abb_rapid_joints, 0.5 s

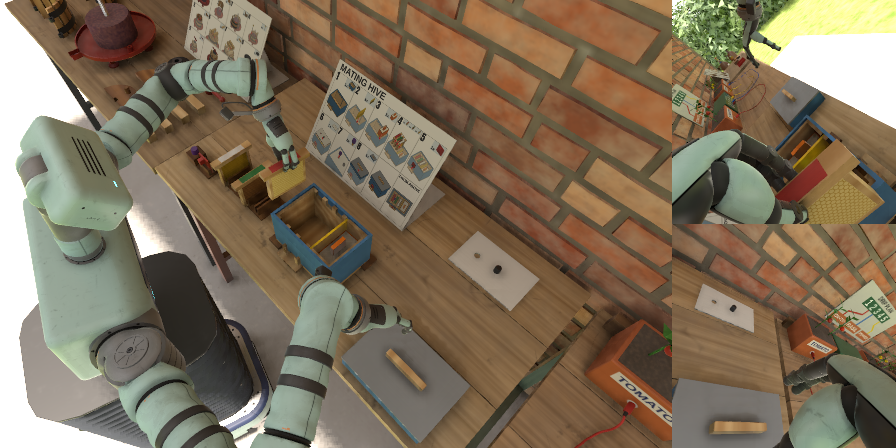R joints 103 98 -78 125 -133 95 -134, 476 -336 257, 0 0 -100, 92 -38 0, 81, tips 13 -10 103, 18 89 104, 3 90 105. L joints 83 61 -41 105 132 -94 18, 475 107 274, -1 1 -100, -26 96 1, 17, tips 10 -26 106, 20 -56 107, 4 -57 107. Torso joints 213. Base. Camera 277 -548 1071, 24 47 -85, 89 -46 0
T_ROB_R: MoveAbsJ [103.4,98.4,-77.9,124.5,-132.8,94.8,-133.9], vmax, fine, tool0;
T_ROB_R: g_MoveTo 80.6;
T_ROB_R: Set_thumb [12.6,-10.4,103.3];
T_ROB_R: Set_index [17.8,89.0,104.3];
T_ROB_R: Set_middle [3.4,89.6,105.3];
T_ROB_L: MoveAbsJ [83.4,60.8,-41.5,104.9,132.5,-93.5,17.6], vmax, fine, tool0;
T_ROB_L: g_MoveTo 17.5;
T_ROB_L: Set_thumb [10.4,-26.1,105.8];
T_ROB_L: Set_index [20.1,-55.8,106.7];
T_ROB_L: Set_middle [3.5,-56.7,106.9];
Set_torso [213.1];
Set_base [0.0,0.0,0.0];

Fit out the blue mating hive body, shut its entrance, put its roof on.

T_ROB_R: MoveAbsJ [103.6,98.5,-77.8,124.6,-132.6,94.9,-134.1], vmax, fine, tool0;
T_ROB_L: MoveAbsJ [77.8,51.3,-44.5,103.9,117.9,-87.2,16.8], vmax, fine, tool0;
T_ROB_L: g_MoveTo 2.7;
T_ROB_L: Set_thumb [11.0,-38.2,102.6];
T_ROB_L: Set_index [19.2,-52.1,105.5];
T_ROB_L: Set_middle [3.7,-49.3,104.4];
Set_torso [211.9];
